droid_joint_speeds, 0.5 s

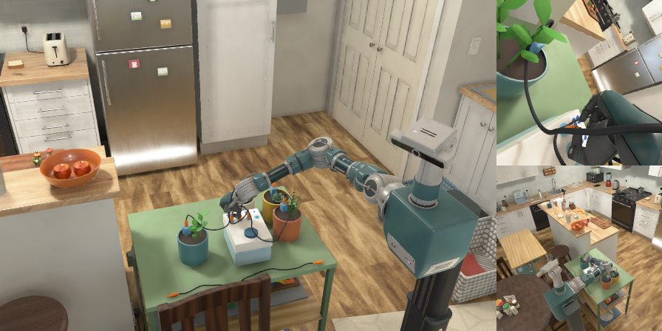R joints 21 83 -38 89 42 -71 74, 445 -614 154, -20 -11 -97, 48 -88 0, 9, tips 17 30 106, 18 64 107, 7 43 74, -10 40 66, -21 39 60. Torso joints 844. Base. Camera 953 841 1374, -31 -79 -54, -93 36 2

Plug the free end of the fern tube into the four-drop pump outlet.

[0.01, -0.08, 0.00, 0.00, -0.07, -0.04, 0.03, 0.81, -0.002, -0.014, 0.000, -0.002, 0.013, 0.000, 0.000, 0.000, 0.000, 0.000, 0.000, 0.000, 0.000, 0.000, 0.000, 0.000, 0.000, 0.000, 0.000]
